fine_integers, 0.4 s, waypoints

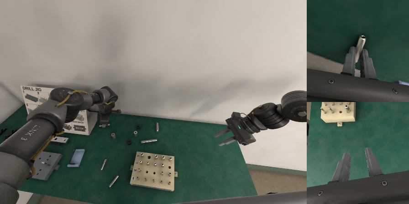R 350 -330 210, 0 58 -82, 100 0 0, 30. L 604 303 16, -4 34 -94, -99 -11 0, 11. Base. Camera 130 -7 726, 68 -5 -73, -8 -100 0
35006,-33003,21035,-18697,-18713,-5901,2977,60399,30326,1567,-21486,19218,3773,1070,0,0,0

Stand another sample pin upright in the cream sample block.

35033,-32951,21010,-18696,-18713,-5902,2977,61268,30126,4569,-18804,21798,3132,0,5,4,-1
